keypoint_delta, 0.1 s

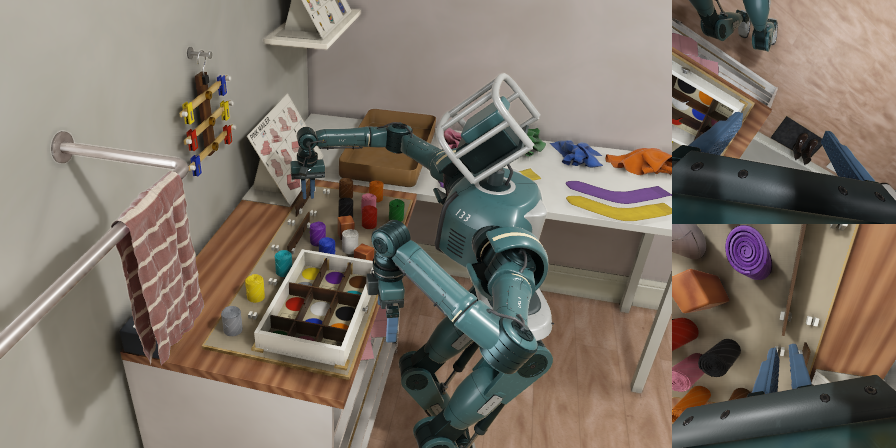R -90 1088 1875, 0 100 0, -99 0 -13, 15. L 114 920 1054, 1 100 1, 9 1 -100, 110. Base. Camera 1210, 0 54 84, 100 0 0

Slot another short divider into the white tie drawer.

R490506554501500494500500504 L500500500
